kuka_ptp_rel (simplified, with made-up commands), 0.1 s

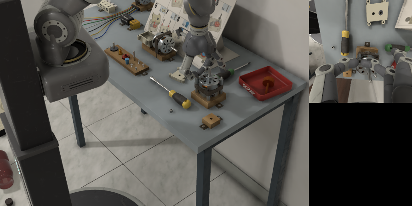R joints 31 43 34 121 -57 35 18, 507 -10 102, 0 0 -100, 98 21 0, 4, tips 0 -17 158, 30 95 176, 0 11 160, -30 96 176. Torso joints 857. Camera -217 -1133 1046, 34 70 -62, 88 -47 -4

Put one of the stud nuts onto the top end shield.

PTP_REL {A1 2.06, A2 1.07, A3 2.54, A4 0.01, A5 -3.19, A6 1.78, A7 -10.21}
GRIP(8.6)
SET_torso({t1 -1.0})
